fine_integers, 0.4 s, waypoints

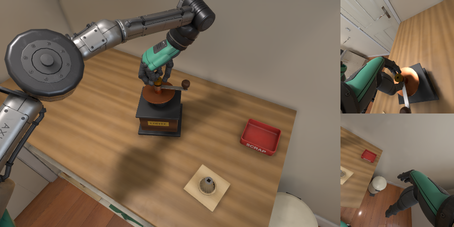R 441 -170 1131, 0 0 -100, 100 0 0, 96, tips 15 -12 123, 21 106 124, 4 106 125, -13 107 122, -28 104 102. L 568 367 1019, 0 0 -100, 79 -62 0, 25, tips 15 -27 124, 24 -66 126, 6 -67 125, -10 -43 56, -22 -42 50. Base. Camera 270 3 1429, 43 46 -78, 70 -71 -3
44116,-17022,113058,22211,22218,23,9600,1495,-1202,12307,2111,10564,12424,395,10633,12532,-1254,10668,12163,-2814,10436,10223,56804,36705,101899,-28229,-13686,-16,2463,1458,-2679,12382,2435,-6593,12578,603,-6691,12535,-997,-4290,5555,-2208,-4188,5042,0,0,0

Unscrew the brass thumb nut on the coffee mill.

44096,-17027,113065,22211,22215,27,9600,1492,-1200,12307,2112,10562,12425,393,10631,12533,-1256,10666,12164,-2815,10434,10224,56646,36730,101833,-31161,-3654,-30,3540,1458,-2179,12382,2419,-7237,12578,610,-7165,12533,-994,-4059,6323,-2114,-3963,5694,9,14,3
